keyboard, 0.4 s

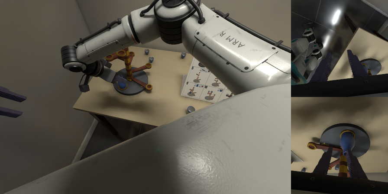R -135 417 382, 31 84 45, -83 0 56, 41. L -401 286 151, 28 96 11, -36 0 93, 47. Base. Head -23 57. Camera 544, 0 84 54, 100 0 0

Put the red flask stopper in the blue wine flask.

R> d57 r11 s20 e3
